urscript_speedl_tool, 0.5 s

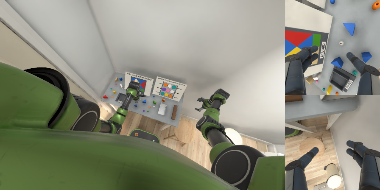R 538 874 319, -11 95 29, 45 -21 87, 72, tips 0 -45 146, 12 44 147, -12 44 147. L -42 858 411, 13 90 42, -15 44 -88, 73, tips 0 46 146, 12 -44 147, -12 -44 147. Base. Camera 957, 0 90 44, 100 0 0

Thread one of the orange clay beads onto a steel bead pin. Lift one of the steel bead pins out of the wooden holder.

speedl(in_tool([0.034, -0.065, -0.007, -0.36, 0.41, 0.30]), a=5) # right
rq_move(195) # right
set_thumb([0.000, 0.038, 0.000]) # right
set_index([0.000, -0.037, 0.000]) # right
set_middle([0.000, -0.037, 0.000]) # right
speedl(in_tool([0.059, 0.043, 0.002, -0.12, -0.04, -0.31]), a=5) # left
rq_move(185) # left
set_thumb([0.000, -0.029, 0.000]) # left
set_index([0.000, 0.028, 0.000]) # left
set_middle([0.000, 0.028, 0.000]) # left
set_base([0.000, 0.000, 0.000])
